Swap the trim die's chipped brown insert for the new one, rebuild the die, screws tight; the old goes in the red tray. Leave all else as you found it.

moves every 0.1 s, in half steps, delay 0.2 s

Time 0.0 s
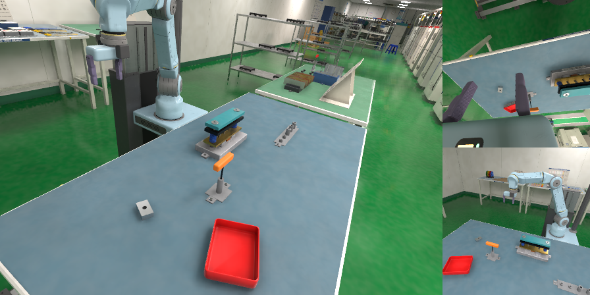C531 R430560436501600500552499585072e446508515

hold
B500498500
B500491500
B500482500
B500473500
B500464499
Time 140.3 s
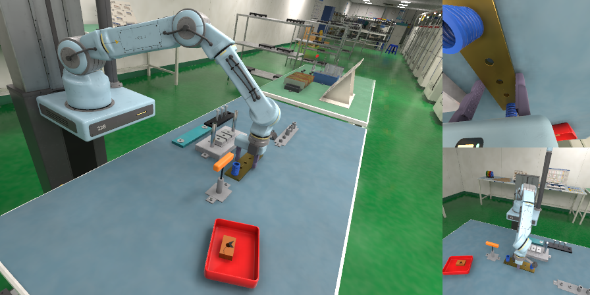C531 R545618422500600500585500448056e483519446

R500412500
R500392500
R496390504e472440503
R488400519
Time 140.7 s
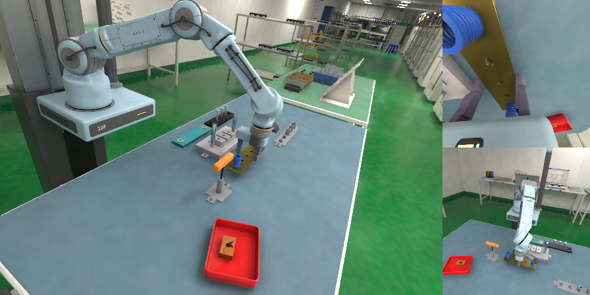C531 R545608422500600499586499448056e481512447

R476418537
R466440552
R460458559
R459470563502502502500
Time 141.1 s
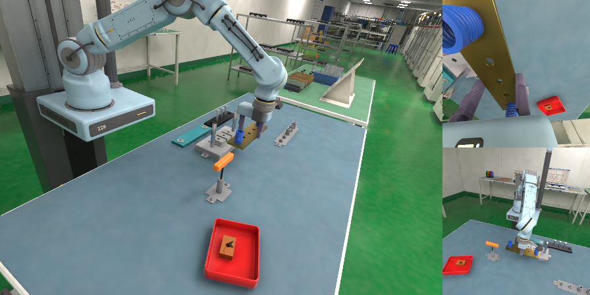C531 R542588426500600499586499448056e474498450

R457474565
R457482563
R457488561
R460502559
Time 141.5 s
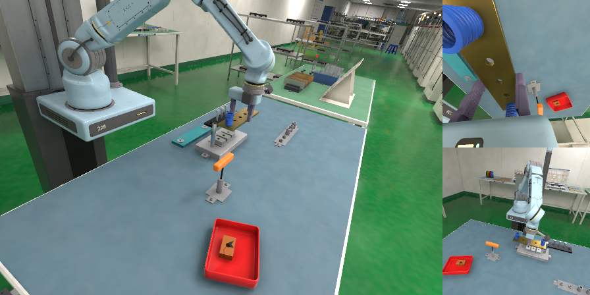C531 R533582439500600500585500447056e467487458

R466514552
R479520530
R491518511
R498510500
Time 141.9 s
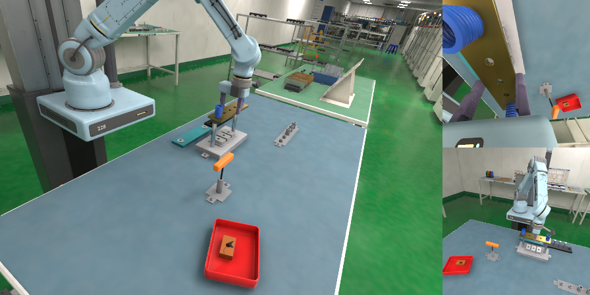C531 R525583451500600500585500447056e462481465

hold
hold
hold
R500502502
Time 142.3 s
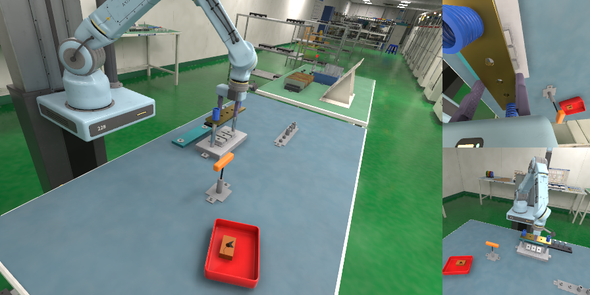C531 R524586453500600500585500447056e463482466

R500508502500498502500
R498510502
R498508500
hold
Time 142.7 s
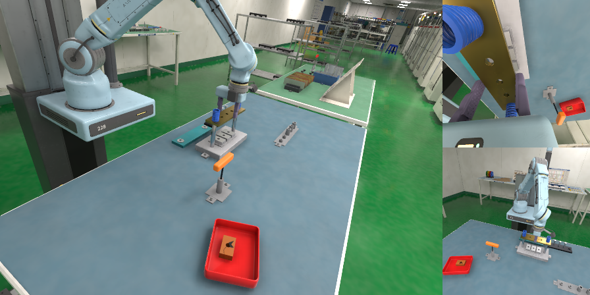C531 R524588453500600500585500448056e464483466

hold
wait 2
R500496500
R500500500
R498510500
